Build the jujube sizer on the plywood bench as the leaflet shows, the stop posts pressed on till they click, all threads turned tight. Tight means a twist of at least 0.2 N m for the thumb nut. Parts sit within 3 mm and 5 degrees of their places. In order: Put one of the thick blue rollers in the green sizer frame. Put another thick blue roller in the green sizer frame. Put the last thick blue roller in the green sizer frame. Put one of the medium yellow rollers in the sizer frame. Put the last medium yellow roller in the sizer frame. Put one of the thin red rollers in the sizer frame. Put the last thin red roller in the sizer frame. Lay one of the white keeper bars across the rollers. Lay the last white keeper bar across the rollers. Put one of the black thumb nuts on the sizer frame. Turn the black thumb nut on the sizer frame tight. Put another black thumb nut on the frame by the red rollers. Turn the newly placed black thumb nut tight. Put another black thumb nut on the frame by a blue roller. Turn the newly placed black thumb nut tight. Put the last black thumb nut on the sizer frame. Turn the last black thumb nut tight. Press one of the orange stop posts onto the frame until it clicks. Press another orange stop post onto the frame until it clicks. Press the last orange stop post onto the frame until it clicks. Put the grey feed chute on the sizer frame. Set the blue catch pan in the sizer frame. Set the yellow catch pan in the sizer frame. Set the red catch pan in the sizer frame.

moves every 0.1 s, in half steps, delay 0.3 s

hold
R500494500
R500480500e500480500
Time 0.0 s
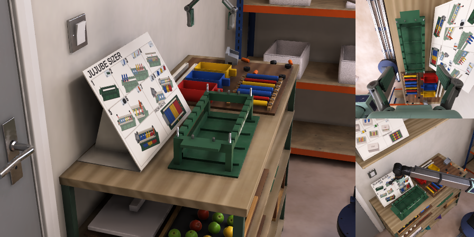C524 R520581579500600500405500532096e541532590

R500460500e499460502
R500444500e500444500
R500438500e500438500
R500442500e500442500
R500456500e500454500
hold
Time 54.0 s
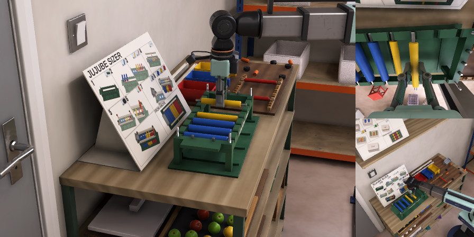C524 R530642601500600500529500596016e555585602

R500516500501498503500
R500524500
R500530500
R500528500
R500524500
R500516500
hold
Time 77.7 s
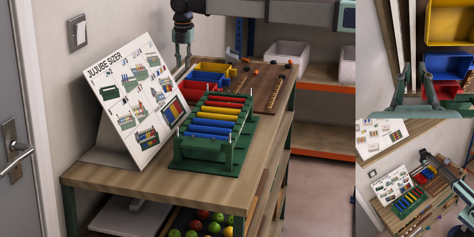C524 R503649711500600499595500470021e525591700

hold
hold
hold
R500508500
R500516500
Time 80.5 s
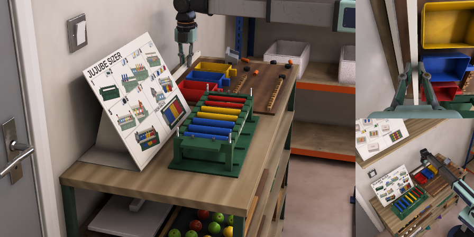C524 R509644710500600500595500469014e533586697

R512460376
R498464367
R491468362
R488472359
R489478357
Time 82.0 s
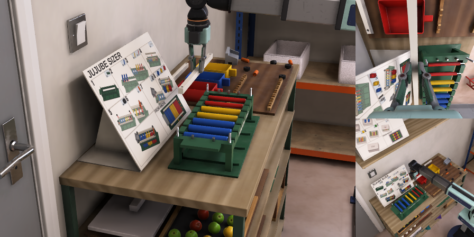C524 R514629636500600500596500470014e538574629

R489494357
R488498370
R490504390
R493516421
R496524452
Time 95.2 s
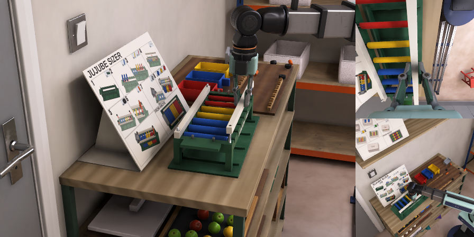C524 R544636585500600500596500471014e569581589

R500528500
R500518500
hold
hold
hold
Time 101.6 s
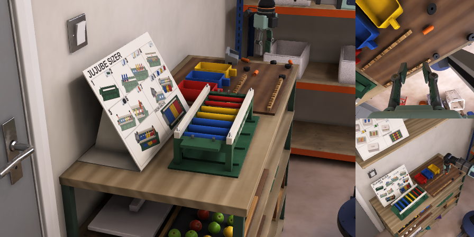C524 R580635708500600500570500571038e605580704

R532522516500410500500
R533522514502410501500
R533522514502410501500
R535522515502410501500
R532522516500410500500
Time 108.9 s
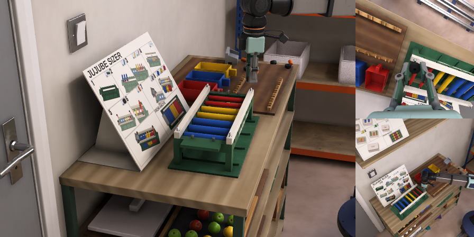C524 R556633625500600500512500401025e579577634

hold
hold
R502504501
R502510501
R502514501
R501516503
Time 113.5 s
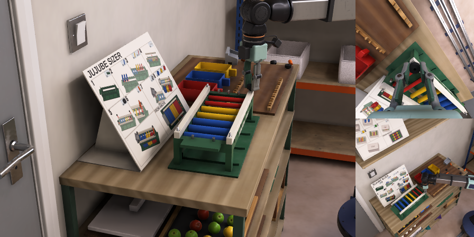C524 R556638625500600500555500417024e579582634

hold
R500502500
R501500498500496500500
R501500498500472500500
R500500500500444500500
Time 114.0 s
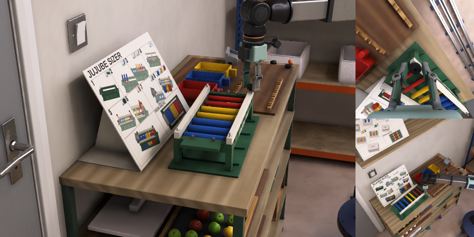C524 R556638626500600500555500416034e579582635

R500500500500408500500
R500498500500378500500
R500498500500360500500
R500498500502350501500
R500500500502348501500
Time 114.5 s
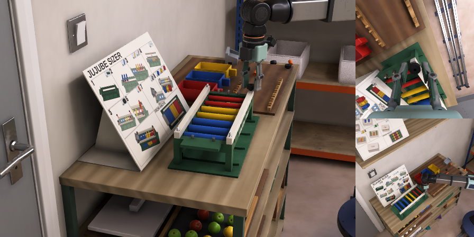C524 R556638625500600500583500444034e579582635

R500500500500346500500
R500500500501346498500
R500500500501346498500
R500500500500348500500
R500500500500348500500
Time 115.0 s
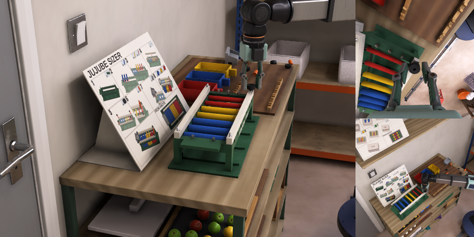C524 R556638625500600500591500542034e579582634

R500500500500346500500
R500500500500346500500
R498500499500346500500
R498498499500346500500
R498498499500346500500
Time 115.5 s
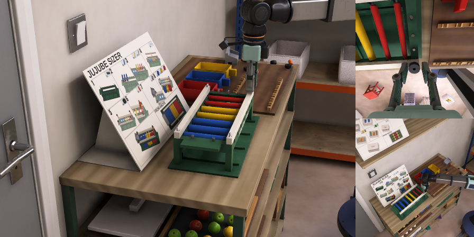C524 R556638625500600500511500599034e579582634

R500498500500346500500
R500500500500346500500
R500500500502346501500
R500500500502346501500
R500500500502348501500
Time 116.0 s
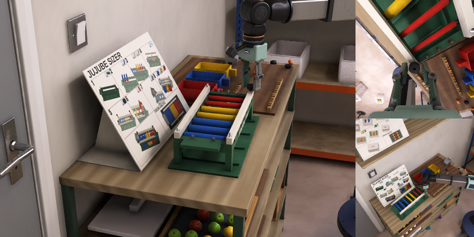C524 R556638625500600500420500560034e579582634

R500500500500348500500
R500500500500346500500
R500498500501346498500
R500498500500346500500
R500498500500346500500
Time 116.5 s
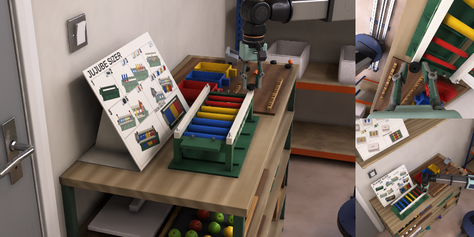C524 R556638625500600500408500462034e579582634

R500500500500350500466
R500500500500366500500
R500500500500394500500
R500500500500454500500
R500500500500516500500
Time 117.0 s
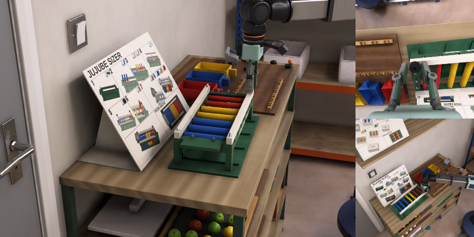C524 R556637625500600500483500401034e579581634

R500500500500576500500
R500500500500616500500
R500500500500638500500
R500500500500648500500
R500500500500652500500
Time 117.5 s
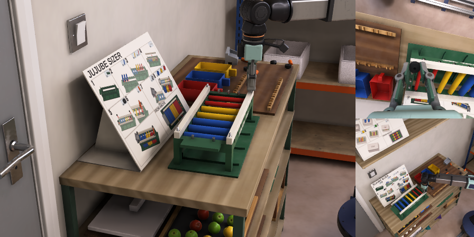C524 R556637625500600500475500403025e579581634

R500500500500654500500
R500500500500654500500
R500500500500654500500
R500500500500654500500
R498500499500654500500
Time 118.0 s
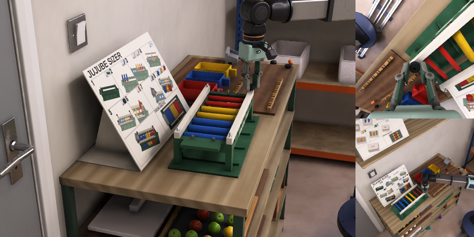C524 R556638625500600500405500469025e579582634

R498500499500654500500
R498500499500654500500
R498500499500654500500
R498500499500654500500
R498500499499654502500
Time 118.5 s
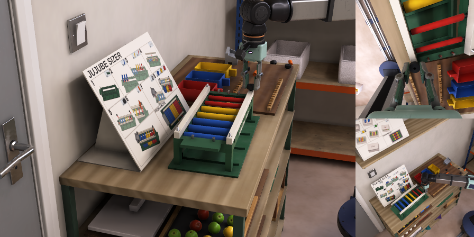C524 R556638625500600500425500566024e579582634

R498500499499654502500
R497500501499654502500
R497500501500654500500
R497500501500654500500
R497500501500654500500
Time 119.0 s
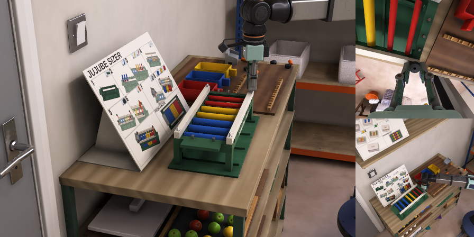C524 R556638625500600500519500598024e579582634

R497500501501654503500
R497500501502654501500
R499500502502654501500
R499500502500654500500
R499500502502654501500
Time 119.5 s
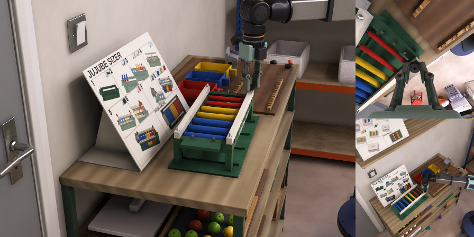C524 R556638625500600500594500534024e579582634

R499500502502650501500
R499500502502634501500
R499500502500610500510
R499500502500574500500
hold
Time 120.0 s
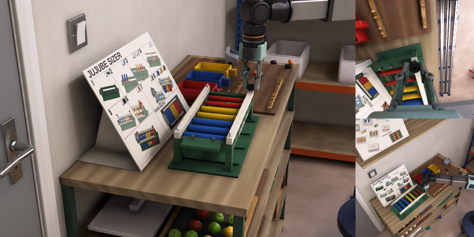C524 R556638625500600500579500438024e579582634

hold
hold
hold
hold
R500500500500474500500
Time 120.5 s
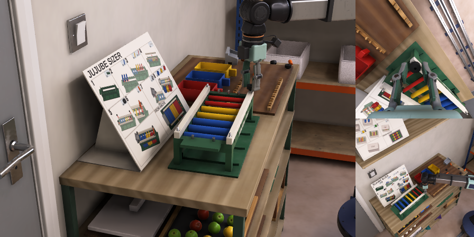C524 R556638625500600500555500416034e579582634

R500500500500444500500
R500500500500406500500
R500500500500378500500
R500500500500358500500
R500500500500350500500
R500500500500348500500
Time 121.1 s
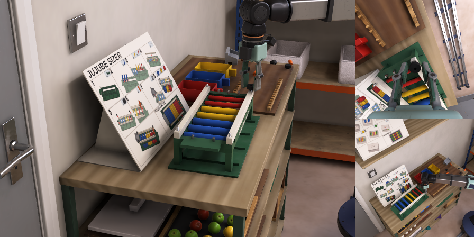C524 R556638625500600500583500444034e579582634

R500500500500348500500
R500500500500346500500
R500500500500346500500
R500500500500346500500
R500500500500346500500
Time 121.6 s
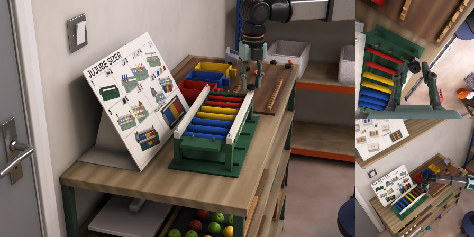C524 R556638625500600500591500541034e579582634

R500500500500346500500
R500500500500346500500
R500500500500346500500
R500500500500346500500
R500500500500348500500
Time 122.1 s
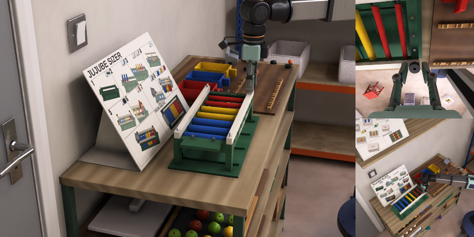C524 R556638625500600500511500599034e579582634

R500500500502348501500
R500500500502346501500
R500500500502346501500
R500500500501346498500
R500500500501346498500
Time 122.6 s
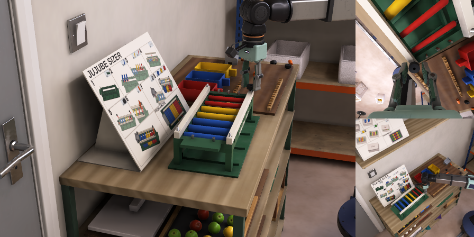C524 R556638625500600500420500560034e579582634

R500500500501346498500
R500500500500346500500
R500500500500346500500
R500500500500346500500
R500500500500348500500
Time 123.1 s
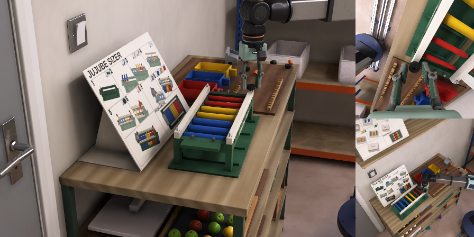C524 R556638625500600500408500462034e579582634

R500500500500350500466
R500500500500366500500
R500500500500394500500
R502500501500454500500
R502500501500516500500
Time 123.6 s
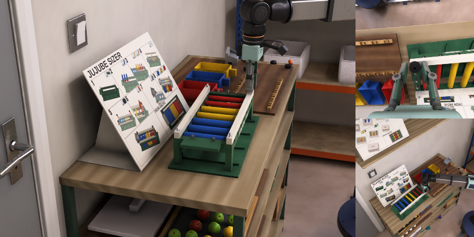C524 R555638625500600500483500401026e579582634

R502500501500576500500
R502500501500616500500
R502500501500640500500
R500500500500650500500
R500500500500652500500
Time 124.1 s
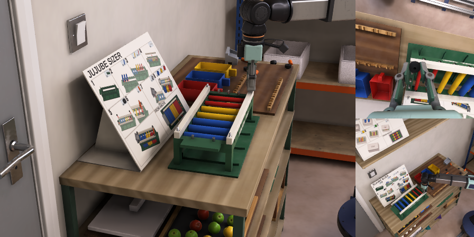C524 R555638625500600500476500403025e579582634

R500500500500652500500
R500500500499654502500
R500500500499654502500
R500500500499654502500
R498500499499654502500
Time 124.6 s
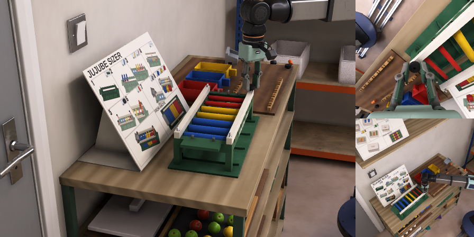C524 R556638625500600500405500469025e579582634

R498500499499654502500
R498500499499654502500
R498500499499654502500
R498500499500654500500
R498500499500654500500
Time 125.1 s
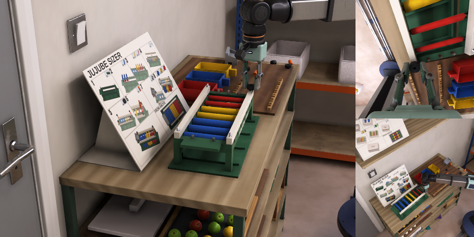C524 R556638625500600500425500566025e579582634

R498500499500654500500
R498500499500654500500
R497500501502654501500
R497500501502654501500
R497500501502654501500
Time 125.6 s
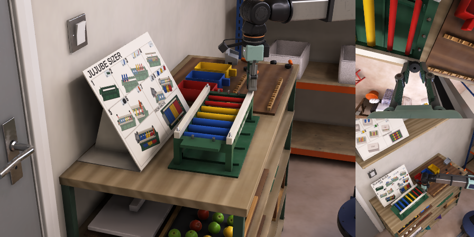C524 R556638625500600500519500598025e579582634

R497500501502654501500
R497500501500654500500
R497500501500654500500
R499500502500654500500
R499500502502654501500
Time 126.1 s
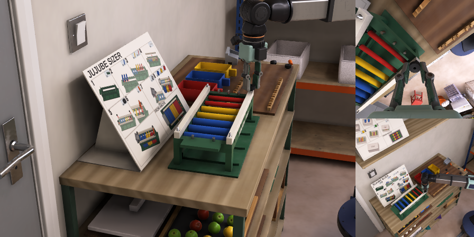C524 R556638625500600500594500534025e579582634

R499500502502650501500
R499500502502634501500
R499500502500610500510
R501500503500574500508
hold
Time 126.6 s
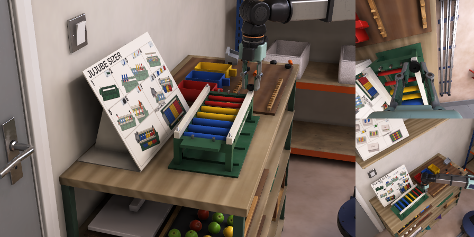C524 R556638625500600500579500438025e579582634

hold
hold
hold
hold
hold
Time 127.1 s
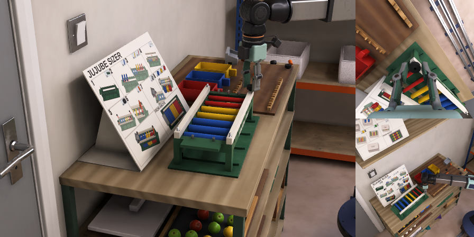C524 R556638625500600500555500416034e579582634

hold
R498500499500474500500
R498500499500444500500
R500500500500406500500
R500500500500378500500
R500500500500358500500
R500500500500350500500
R500500500500348500500
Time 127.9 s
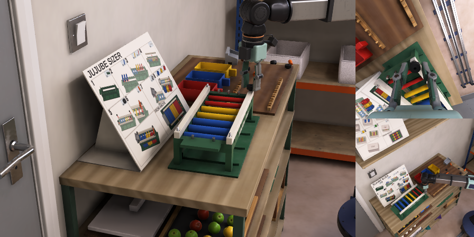C524 R556638625500600500578500437034e579582634

R500500500500348500500
R500500500500346500500
R500500500500346500500
R500500500500346500500
R500500500500346500500
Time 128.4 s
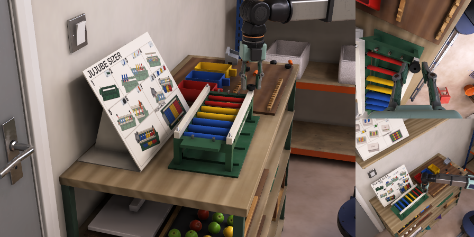C524 R556638625500600500591500541034e579582634

R500500500500346500500
R500500500500346500500
R500500500500346500500
R500500500500346500500
R500500500500346500500
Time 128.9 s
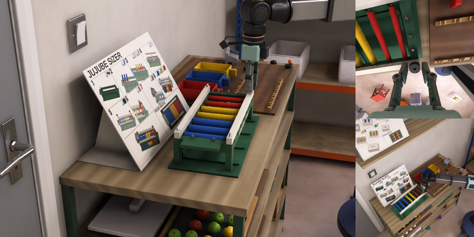C524 R556638625500600500521500598034e579582634

R500500500500348500500
R500500500502348501500
R500500500502346501500
R500500500502346501500
R500500500501346498500
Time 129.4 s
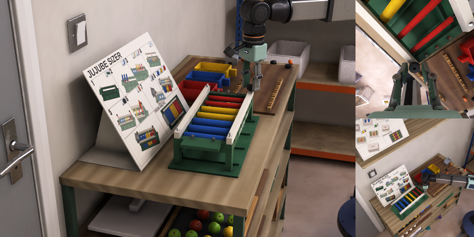C524 R556638625500600500427500568034e579582634

R500500500501346498500
R500500500501346498500
R500500500500346500500
R500500500500346500500
R500500500500346500500
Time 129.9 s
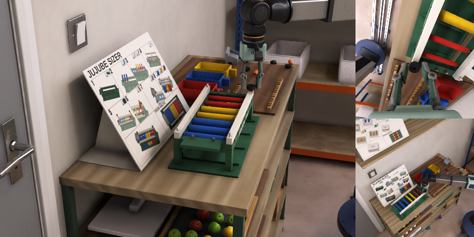C524 R556638625500600500404500471034e579582634

R500500500500350500466
R500500500500366500500
R500500500500394500500
R500500500500454500500
R500502500500516500500
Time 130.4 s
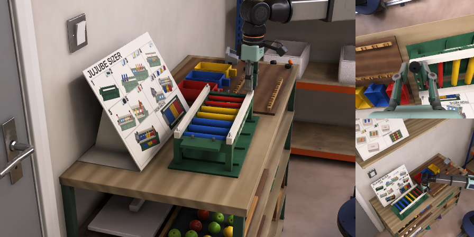C524 R556638625500600500475500403034e579582634

R500502500500576500500
R500502500500616500500
R500502500500640500500
R500502500500650500500
R500502500500652500500
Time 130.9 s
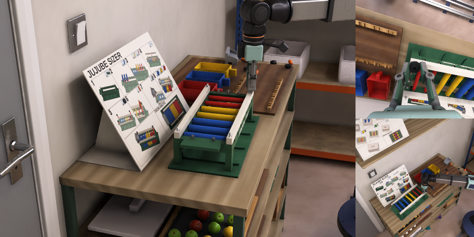C524 R556638625500600500484500401025e579582634

R500502500500654500500
R500502500500654500500
R500502500500654500500
R500502500499654502500
R498502499499654502500
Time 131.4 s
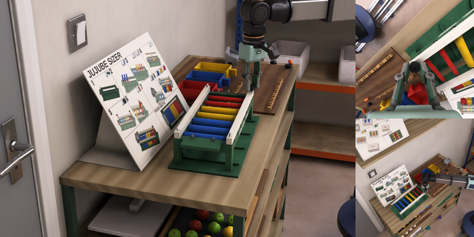C524 R556638625500600500408500460025e579582634

R498502499499654502500
R498502499500654500500
R498502499500654500500
R498502499500654500500
R498502499500652500500
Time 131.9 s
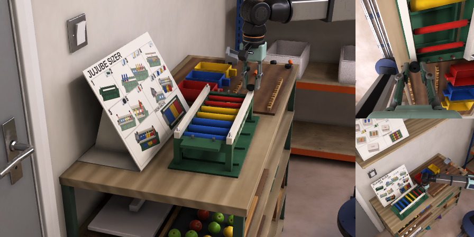C524 R556638625500600500419500558025e579582634

R498502499500654500500
R497502501500654500500
R497502501502654501500
R497502501502654501500
R497502501502654501500
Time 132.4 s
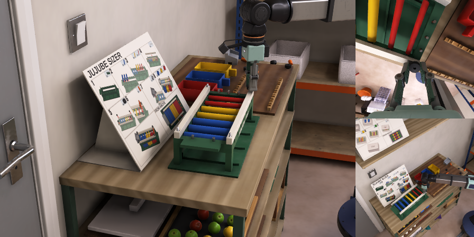C524 R556638625500600500519500598025e579582634

R497502501502654501500
R497502501500654500500
R497502501500654500500
R499502502500654500500
R499502502500654500500
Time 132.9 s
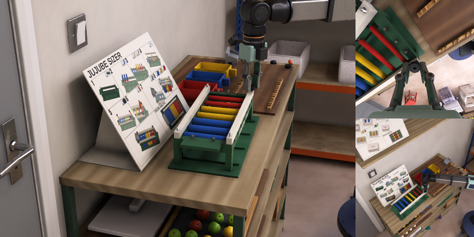C524 R556638625500600500594500534025e579582634

R499502502500650500500
R499502502502634501500
R499502502502610501510
R499502502502574501508
hold
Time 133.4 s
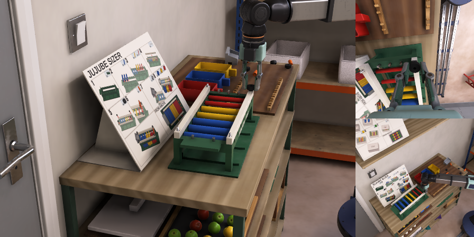C524 R556638625500600500584500445025e579582634

R500500500
hold
hold
hold
R500500500500474500500
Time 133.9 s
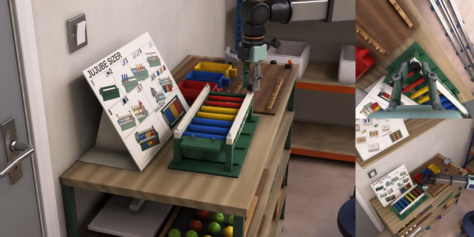C524 R556638625500600500555501416034e579582634

R500500500500446500500
R500500500500408500500
R500500500500382500500
R500500500500364500500
R500500500501358498500
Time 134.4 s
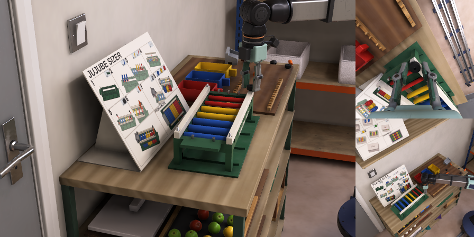C524 R556638625500600501572501431034e579582634

R500500500501354498500
R500500500501352498500
R500500500500352500500
R500500500500352500500
R500500500500352500500
